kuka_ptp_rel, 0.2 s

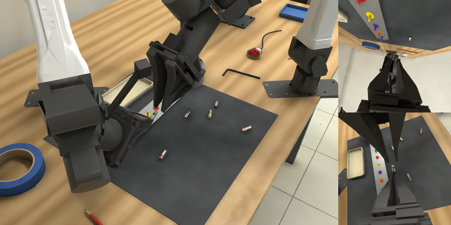R joints 17 20 111 74 51 53, 243 -104 77, -50 50 -70, 70 71 1, 7. L joints 76 -2 128 3 114 18, 214 -74 91, 57 -59 -57, 72 70 0, 18. Camera 728 -98 530, -74 6 -67, 7 100 1

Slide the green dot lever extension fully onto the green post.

R: GRIP(0.0)
L: PTP_REL {A1 -0.07, A2 0.15, A3 0.00, A4 -0.76, A5 0.00, A6 -0.07}
